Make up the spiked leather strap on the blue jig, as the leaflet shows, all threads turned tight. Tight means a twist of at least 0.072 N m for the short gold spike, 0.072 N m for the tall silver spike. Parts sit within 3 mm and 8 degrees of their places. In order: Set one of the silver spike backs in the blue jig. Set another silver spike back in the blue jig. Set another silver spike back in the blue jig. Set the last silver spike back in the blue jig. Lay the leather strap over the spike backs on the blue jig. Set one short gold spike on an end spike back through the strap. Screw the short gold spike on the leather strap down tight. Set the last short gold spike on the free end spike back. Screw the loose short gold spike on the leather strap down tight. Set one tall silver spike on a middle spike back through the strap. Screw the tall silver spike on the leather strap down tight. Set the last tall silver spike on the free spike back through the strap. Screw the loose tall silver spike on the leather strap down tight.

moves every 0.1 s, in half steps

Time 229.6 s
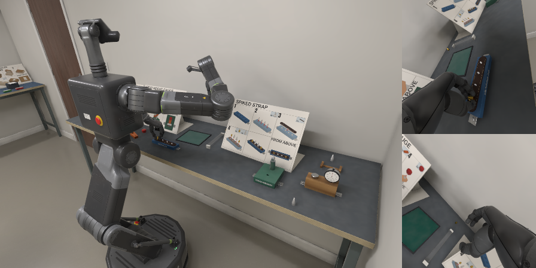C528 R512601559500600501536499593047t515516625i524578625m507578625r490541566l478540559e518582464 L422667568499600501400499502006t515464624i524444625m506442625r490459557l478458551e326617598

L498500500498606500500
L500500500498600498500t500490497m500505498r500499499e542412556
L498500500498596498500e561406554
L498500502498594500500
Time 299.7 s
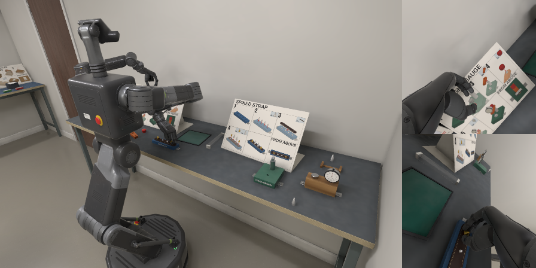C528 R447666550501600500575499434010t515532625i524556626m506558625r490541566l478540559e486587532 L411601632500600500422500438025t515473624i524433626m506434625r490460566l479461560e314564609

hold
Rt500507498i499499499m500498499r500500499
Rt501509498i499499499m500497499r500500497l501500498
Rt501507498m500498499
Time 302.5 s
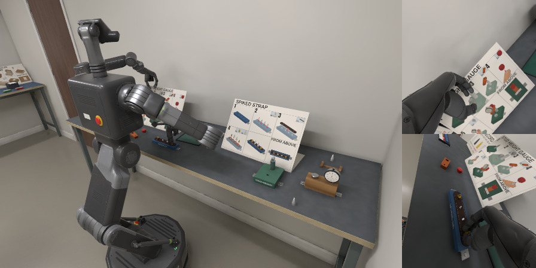C528 R446667550499600500482500598006t514535624i524554625m506559625r490543556l478542551e504618466 L411601632500600500422500438025t515473624i524433626m506434625r490460566l479461560e314564609

R502500502502618500500
R502500502502618498500
R502500502500618498500t505509498i499498499e395592551
R504500499500602498500
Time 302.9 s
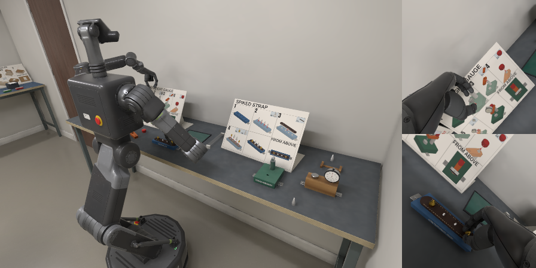C528 R446667550499600501556499583005t515535624i523552624m506559626r490543556l478542551e487636470 L411601632500600500422500438025t515473624i524433626m506434625r490460566l479461560e314564609

R504498499500580498500t505510497m500491496
R505498497500550498500t502509497
Rt501509497
hold
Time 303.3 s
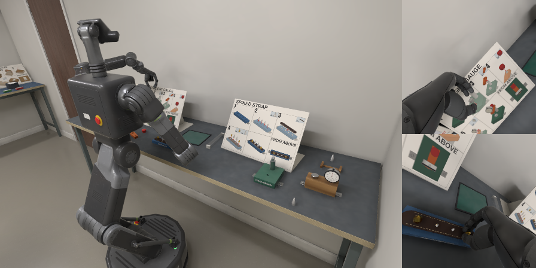C528 R446667551500600502578499563005t517535624i523552624m507559625r490543556l478542551e475643476 L411601633500600500422500438025t515473624i524433626m506434625r490460566l479461560e314563609

Rt500509497
hold
Rt500506499m499494498
Rt500501500m500499500
Rt500499500i500501500m500501500
Rt500499500i500502500m500502500
R503500495500492500500t500498499i500503500m500502499
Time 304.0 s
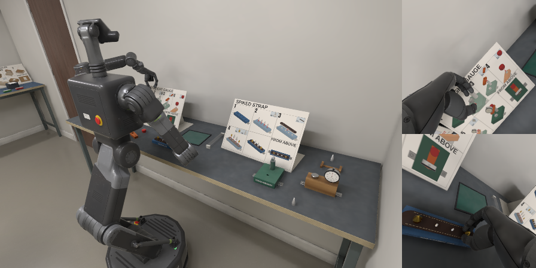C528 R446667551500600501578499563008t517534625i524553624m506560626r490543556l478542551e475643476 L411601632500600500422500438025t515473624i524433626m506434625r490460566l479461560e315563609

R503498495500482500500t500498500i500503500m500502500
R501496496500468500500t499493500i501510501m500505500r500499502l500499502
R500496498500446498500i500511500r500499504l500498503e557468479
R500496498500426500500t499497500i500510500r501497505l501497504
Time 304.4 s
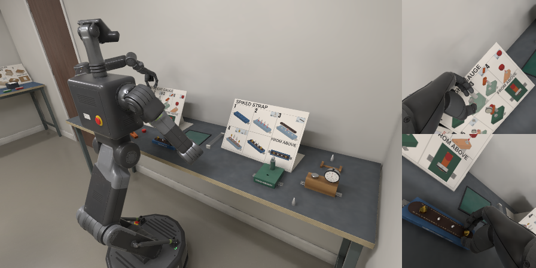C528 R447666550501600501559498581023t516527625i524564625m506565626r490541559l478540554e481640473 L411601632500600500422500438025t515473624i524433626m506434625r490460566l479461560e315564609

R500498498500408500500t499500500i499503500r500499506l501499504
R500496498500396500500
R500496498500390500500r500501503l500500503e591406469
R499496496500388502500r500500502
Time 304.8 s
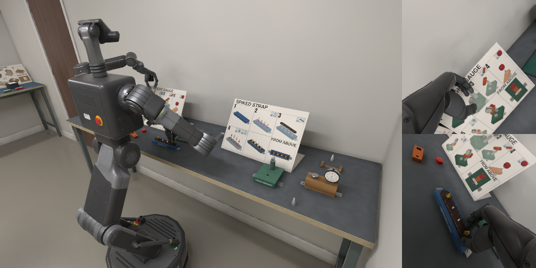C528 R447666550502600501495500600023t515528625i523566625m506566626r490541564l478539558e498626467 L411601632500600500422500438025t515473624i524433626m506434625r490460566l479461560e314564608

R499496496500388502500r500500502l500500502
R500496498500396502500
R500496500500412502500
R500496500501436504500
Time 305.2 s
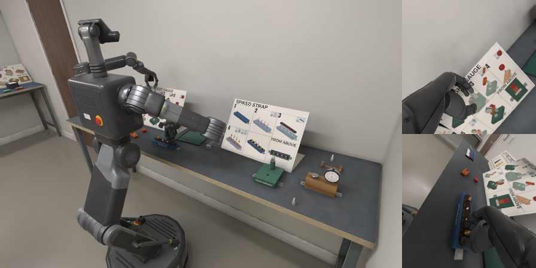C528 R447666550501600500437500577023t515528625i523566625m506566626r490541566l478539559e509611470 L411601632500600500422500438025t515473624i524433626m506434625r490460566l479461560e314564608

R500496500501464504500
R500496498
hold
hold
Rt500502500m500497500
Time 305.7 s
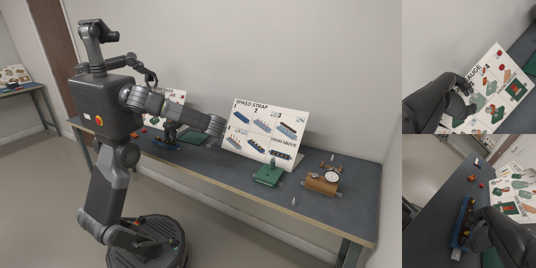C528 R447666550500600501429499570023t515528625i523566625m506566626r490541566l478539559e510608472 L411601632500600500422500438025t515473624i524433626m506434625r490460566l479461560e314564609

Rt500506500i500496501m500494500
hold
Rt499505500i500495500m500494500
Rt499505500i500493500m500494500
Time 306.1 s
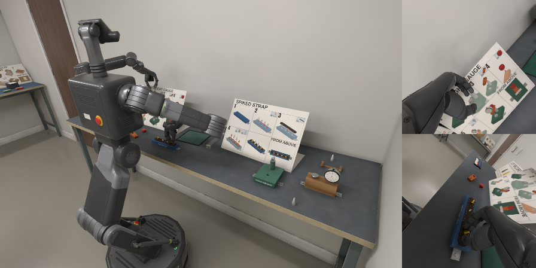C528 R447666550499600501429499571012t515533625i523562626m506559626r490541566l478539559e510608472 L411601632500600500422500438025t515473624i524433626m506434625r490460566l479461560e314564609

Rt500501500i500493500m500494500
Ri500493499m500499499
Ri500494499
Rt500511497i500496498m499494497
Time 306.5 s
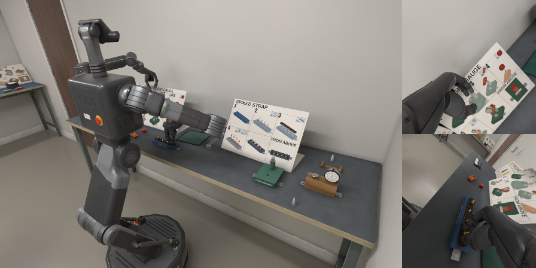C528 R446666550499600501429499571009t515533625i524556626m507558626r490541566l478539559e510608472 L411601632500600500422500438025t515473624i524433626m506434625r490460566l479461560e314564609

Rt501518494i499494497m499490496r500500497l501500498
Rt501519494i498493497m499490496
R500498498500506500500r500500497l501501497
R500500498500516500500r500500497
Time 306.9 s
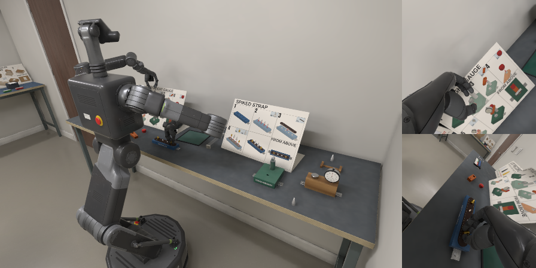C528 R446666550500600501430499571005t515536625i524555625m506557626r490541563l479540557e510608471 L411601632500600500422500438025t515473624i524433626m506434625r490460566l479461560e314564609

R500500500500528500500t502516494m500490496l501500498
R500502500500540500500t502517494i498493497r500500497l500500498
R500502500500554500500t503519493i498492497m500489495l500500498
R500502498502564500500t504522492i498491497m499487494r500501497l500500498
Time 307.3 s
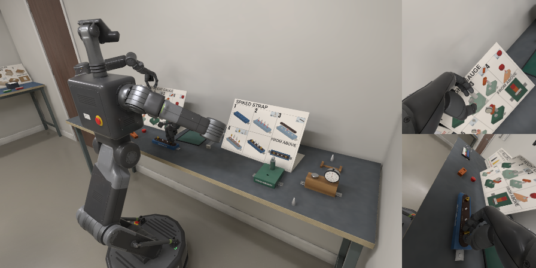C528 R446666550500600500450499586005t513536624i524554625m507557626r490541560l479540554e508612468 L411601632500600500422500438025t515473624i524433626m506434625r490460566l479461560e314564609

R500502500502568500500t505523491l500501498
R502502500500572500500t506523491m499486493r500501498l500501498
R502502500500572500500t508522491i498494497r500501498l500501498
R502502500500572500500
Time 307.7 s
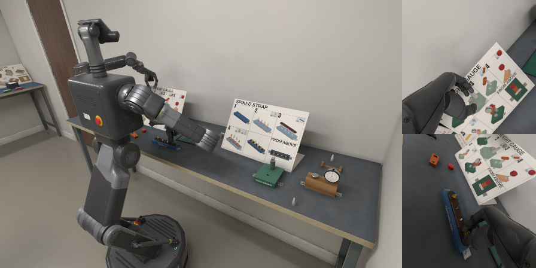C528 R446666550500600501493499600003t510537624i523551624m508558627r490542557l478541552e501623466 L411601632500600500422500438025t515473624i524433626m506434625r490460566l479461560e314564608

R502502500500572500500t510522492m498484492r499501499e447558520
R502502500500572500500
R502502500500562500500t512522492m497483492
R504502499500550500500
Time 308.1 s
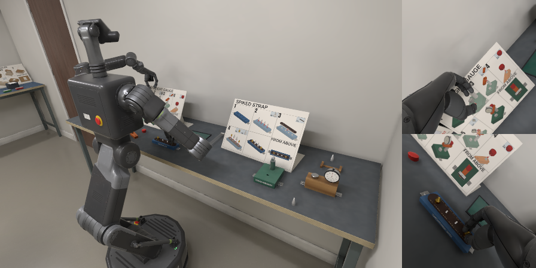C528 R446666550500600502537498593003t509537624i523551624m508559627r490542556l478541551e490633469 L411601632500600500422500438025t515473624i524433626m506434625r490460566l479461560e314564608

R503502497498532498500t514522491m497483491
hold
Rt515522491
hold
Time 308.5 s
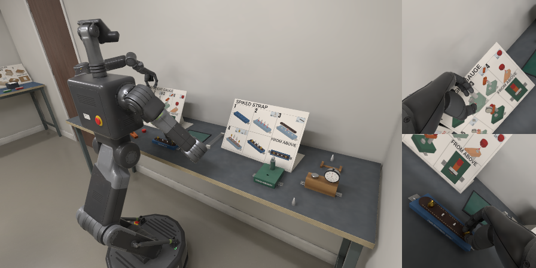C528 R446666550500600501550499587002t510538624i523551624m507558626r489542556l478541551e487637471 L411601632500600500422500438025t515473624i524433626m506434625r490460566l479461560e314564609

hold
Rt510514496i499497499m499489495
Rt501502500i500499500m500498500
Rt500499500i500501500m500501500
Rt500499500i500502500
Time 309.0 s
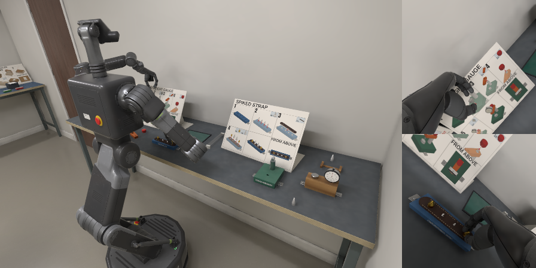C528 R446666550500600501550499587005t508536624i524551624m507560627r489542556l478541551e486637471 L411601632500600500422500438025t515473624i524433626m506434625r490460566l479461560e314564609

Rt501498500i500503500m500501499
Rt501498499i500504500m500502499
Rt503493500i500510501m499507499r500499502l500499501
R504502499t504492501i500514502m499507499r501497503l501497503
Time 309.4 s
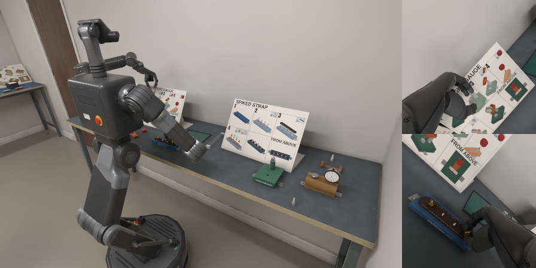C528 R446666550501600501550499587016t510531624i524559624m507565626r490542557l478541552e486637471 L411601632500600500422500438025t515473624i524433626m506434625r490460566l479461560e314564609

Rt504495501i500514501m499504499r500499506l501498505
Rt503499501i500506501m499500500r500499504
R500498498502496500500i500500501m500498500r500500503
R500496498500484500500i500497500r500500502l500500502
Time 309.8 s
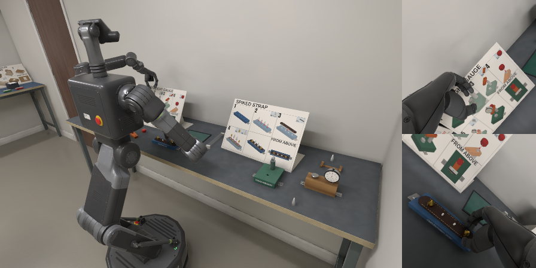C528 R446667550501600501549499587023t514528625i524567626m506566625r490540562l479539556e487637471 L411601632500600500422500438025t515473624i524433626m506434625r490460566l479461560e314564609

R500496498500466500500t501500500r500500502
R502496498500446500500r500500502l500500502e554452477
R502498498500426500500r500500502
R502498498500406500500r500500502l501500502
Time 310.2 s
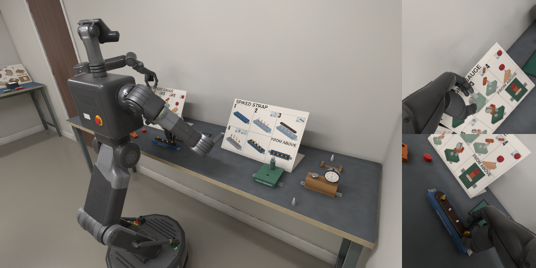C528 R446666550501600501511499599022t515528625i524565625m506565625r490540565l478539558e495629468 L411601632500600500422500438025t515473624i524433626m506434625r490460566l479461560e314564608

R502498498500396502500
R501498496500392502500
R502496498500398502500
R502496500500414502500
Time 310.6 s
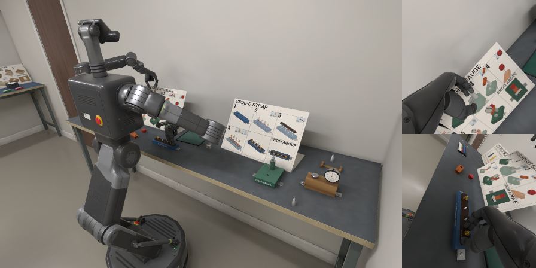C528 R446666550501600501445500583022t515528625i524565625m506565625r490540566l479539560e508613468 L411601632500600500422500438025t515473624i524433626m506434625r490460566l479461560e314564609

R502496500500436502500
R502498500500464502500
hold
R500498498
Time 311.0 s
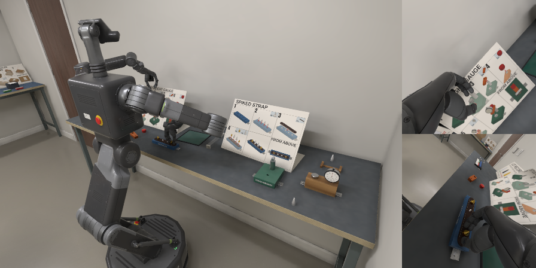C528 R447666550500600501428499569022t515528625i524565625m506565625r490540566l479539560e510607472 L411601632500600500422500438025t515473624i524433626m506434625r490460566l479461560e314564609

hold
Rt500502500m500499500
Rt500506500i500496500m500495500
Rt500506500m500495500
Rt500506500i500496500m500495500
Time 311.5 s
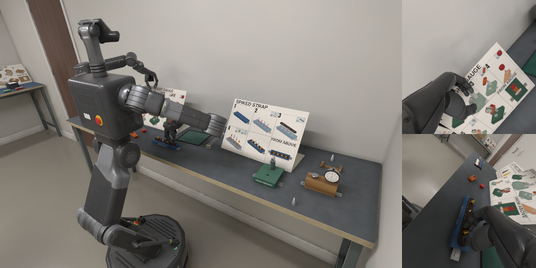C528 R446666550500600501428499570014t515533625i524562625m506561625r490540566l479539560e510607472 L411601632500600500422500438025t515473624i524433626m506434625r490460566l479461560e314564608

Rt500506500i500495500m500495500
Rt500501499m500495500
Ri500495500m500499500
Ri500495500
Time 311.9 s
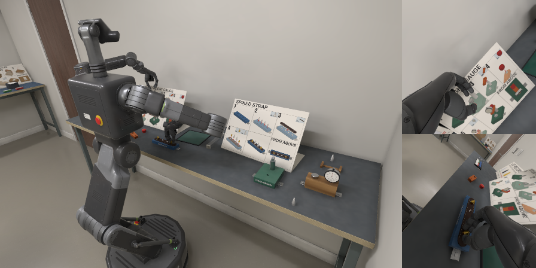C528 R446666550500600501428499570009t515533625i524557625m507558626r490540566l479539560e510607472 L411601632500600500422500438025t515473624i524433626m506434625r490460566l479461560e314564608

Ri500495500
Rt501506498i499498499m500496498
Rt501514496i498496498m499492497r500500497l500500498
Rt501512497m499493498
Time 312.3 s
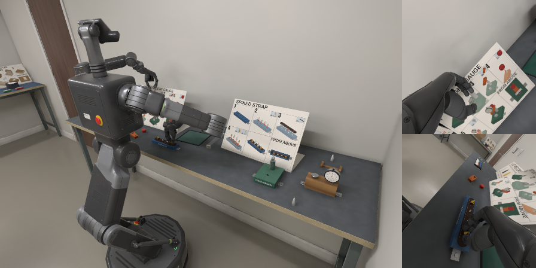C528 R446666550500600501428499570007t515535624i523556626m506557625r490540565l479539559e510607472 L411601632500600500422500438025t515473624i524433626m506434625r490460566l479461560e314564608

Rr500500497l501500497
R500500498500506500500t502513496i499494497m500494497r500500497l501501497
R500500498500514500500t502515495i499493497m500493496
R500502498500526500500r500500497l500500498
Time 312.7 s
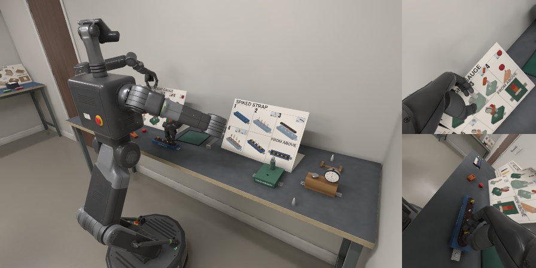C528 R446666550500600501431499572005t515535624i523555625m506556625r490540561l479540555e510608471 L411601632500600500422500438025t515473624i524433626m506434625r490460566l479461560e314564608

R500502498500538500500t502518493i499493497m500492496r500500497l500500498
R500502498500552500500t503520493i498492497m499491496l500500498
R500502498500562500500t504520492m499490495r500501497l500501498
R500502500500570500500m499489495l500501498
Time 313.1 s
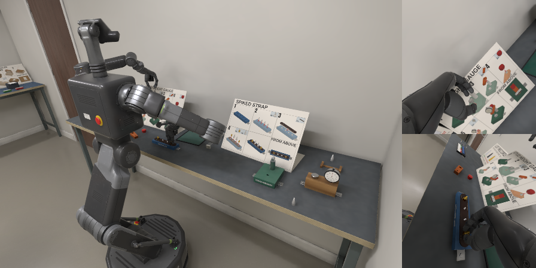C528 R446666550500600501456499590004t512536624i523554624m506557625r490540558l479540553e507613467 L411601632500600500422500438025t515473624i524433626m506434625r490460566l479461560e314564608

R502502500500572500500
R502502500500572500500t507519493r500501499l500501499e459558501
R502502500500572500500
R502504502500572498500
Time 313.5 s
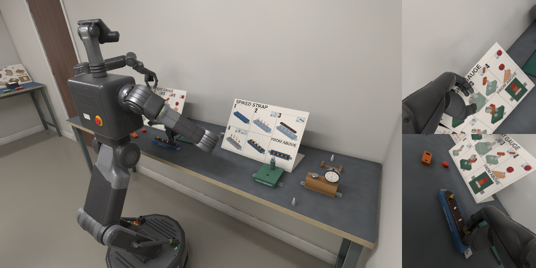C528 R446666550499600501502499600003t509537623i523552624m506558625r490542557l478541551e500624466 L411601632500600500422500438025t515473624i524433626m506434625r490460566l479461560e314564608

R502504500500572498500t511519493i499496498m499487494r499501499
R504504499500564500500
R504502499500552500500e456536522
R504504499498532500500t514518493r500501500
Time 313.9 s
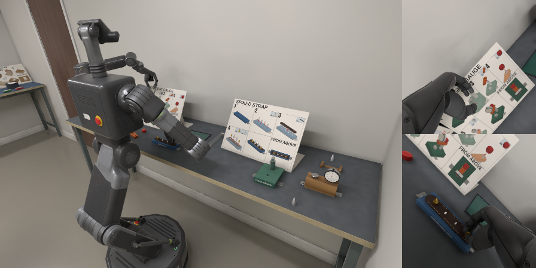C528 R446666550500600502542498591001t508538623i523550623m506557625r490542556l478541551e489634470 L411601632500600500422500438025t515473624i524433626m506434625r490460566l479461560e314564609

R504504499498516498500
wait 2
Rt512516494m500488494
Rt506507498i500499499m500494497
Rt500499500i500501500m499500500
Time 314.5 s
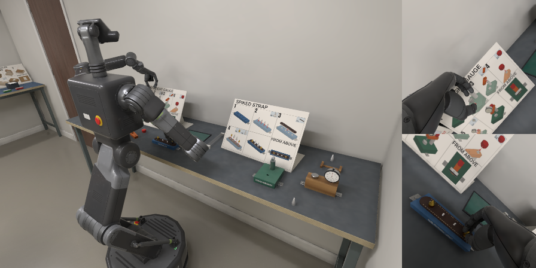C528 R446666550500600501548499588001t508538623i523551623m506557625r490543556l478541551e488635472 L411601632500600500422500438025t515473624i524433626m506434625r490460566l479461560e314564609

Rt500499500m499501500
Rt501499500i500502501m500502500
Rt501499500i500503501m500503500
R503502497500500500500t502497500i500506501m500504500
Rt505494501i501511502m500506500r500498503l500499501
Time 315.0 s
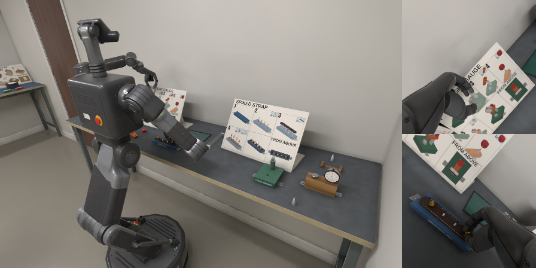C528 R446666550500600501549499587009t508534623i523554623m506562625r490543556l478541551e488635472 L411601632500600500422500438025t515473624i524433626m506434625r490460566l479461560e314564609

R503502497t507493501i501514502m501504500r500497504l501498505
Rt505496501i501511501m501501500r500498506l500499504
Rt503499501i500503501l500499503
Rl500500502
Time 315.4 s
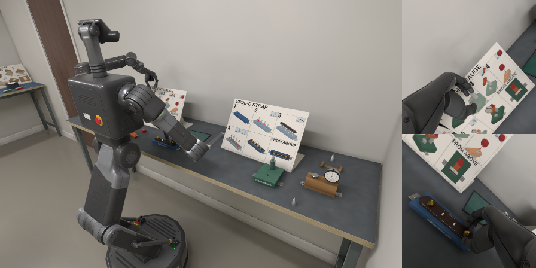C528 R446667550500600501549499587021t514529624i524566625m507564625r490540562l478540556e488635471 L411601632500600500422500438025t515473624i524433626m506434625r490460566l479461560e314564609

Rr500500502
Rr500500502l501500502
Ri500499500r500500502
Rr500500502l500500502
Rl500500502
Rr500500501
R502500500
hold
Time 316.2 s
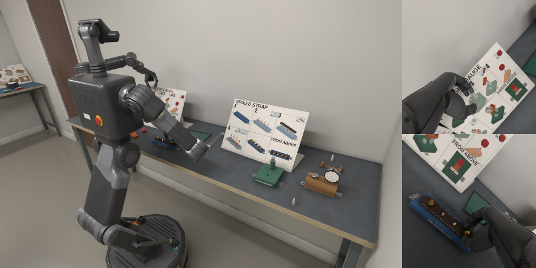C528 R446667550500600501548499587019t515529624i524564626m507564625r490540566l478539560e488635471 L411601632500600500422500438025t515473624i524433626m506434625r490460566l479461560e314564608

hold
hold
R502476498t500498500i500503500m500503500
R502450498
R512416499500498500500i500502500
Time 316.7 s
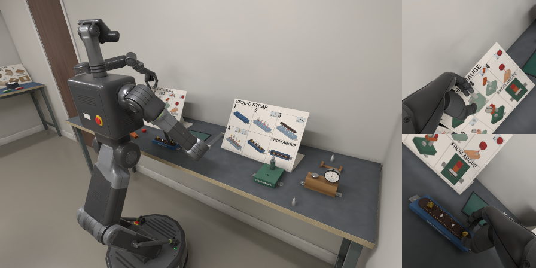C528 R447663550500600501548499587023t515528624i524566626m507566625r490540566l478539560e488635473 L411601632500600500422500438025t515473624i524433626m506434625r490460566l479461560e314564608

R525398501498496500500
R546390504498494500500e541458536
R564396504e550448523
R581406504500496500500e556442504
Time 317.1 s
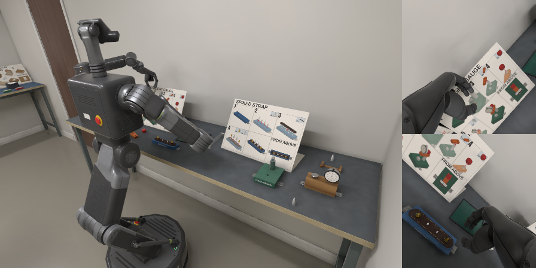C528 R454643551500600501546499589024t515528624i524566626m507567625r490540566l478539560e495628479 L411601632500600500422500438025t515473624i524433626m506434625r490460566l479461560e314563608

R589414504500494500500
R594420507500494500500
R598426506500496500500
R600430508500496500500
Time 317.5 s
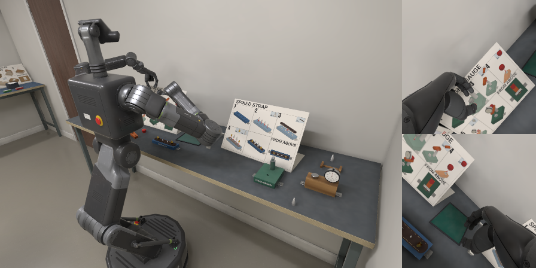C528 R472627553500600500543500590024t515528624i524566626m507567625r490540566l478539560e505617476 L411601632500600500422500438025t515473624i524433626m506434625r490460566l479461560e314564608

R602434507500494500500
R605434509
R605436509502496500500
R602434507502496500500
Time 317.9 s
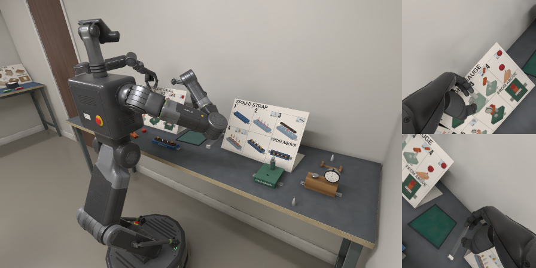C528 R492615556500600500540500592024t515528624i524566626m507567625r490540566l478539560e511607472 L411601632500600500422500438025t515473624i524433626m506434625r490460566l479461560e314564608

R600436506502494500500
R585442505
R567452505500496498500
R544464502
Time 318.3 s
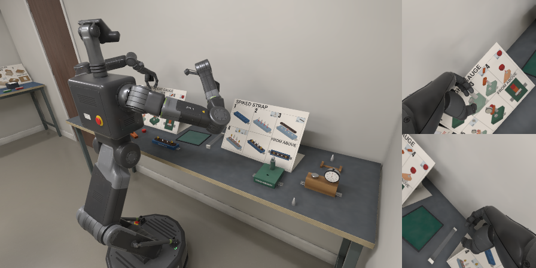C528 R509604557500600500537500593024t515528624i524566626m507567625r490540566l478539560e514600471 L412601632500600500422500438025t515473624i524433626m506434625r490460566l479461560e314564608

R525476501
hold
hold
R500498498
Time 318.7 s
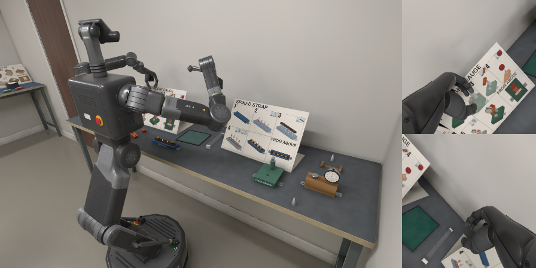C528 R513601558500600500536500593024t515528624i524566626m507567625r490540566l478539560e514598472 L411601632500600500422500438025t515473624i524433626m506434625r490460566l479461560e314564608

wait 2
B500498499
B500492495
B499484489
B498475482
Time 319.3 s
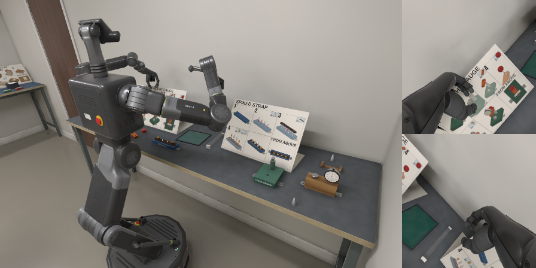C528 R515601555501600500538500593024t515528624i524566626m507567625r490540566l478539560e516598468 L415601631501600500421500439025t515473624i524433626m506434625r490460566l479461560e319564608

B498467477
B497460472
B496453467
B495447463
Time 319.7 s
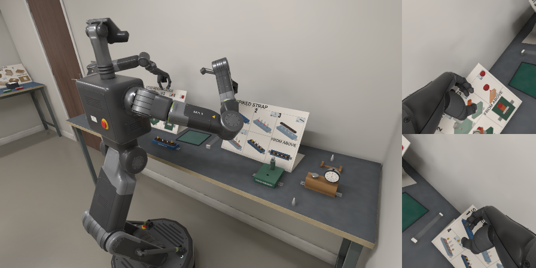C528 R533601533500600500545500589024t515528624i524566626m507567625r490540566l478539560e526598447 L439601617500600500416500445025t515473624i524433626m506434625r490460566l479461560e340564602

B495442459
B495439456
B494436455
B494435455
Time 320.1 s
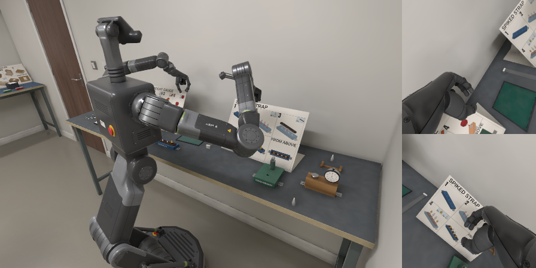C528 R555601497500600500556500583024t515528624i524566626m507567625r490540566l478539560e537598413 L472601592500600500410500456025t515473624i524433626m506434625r490460566l479461560e372564590

B494434453
B494435454
B494438456
B495441458
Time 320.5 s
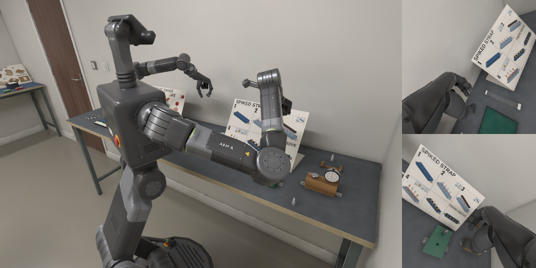C528 R574601455500600500567500574024t515528624i524566626m507567625r490540566l478539560e545598375 L505601561500600500405500469025t515473624i524433626m506434625r490460566l479461560e405564573

B495446461
R495496503500500500500 B496450465
B497456470
B497463474
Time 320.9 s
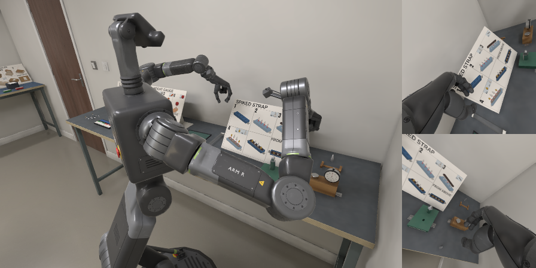C528 R584601421500600501574499567024t515528624i524566626m507567625r490540566l478539560e547598345 L527601533500600500402500479025t515473624i524433626m506434625r490460566l479461560e429564556

B498471479
B499479485
B499488492
hold
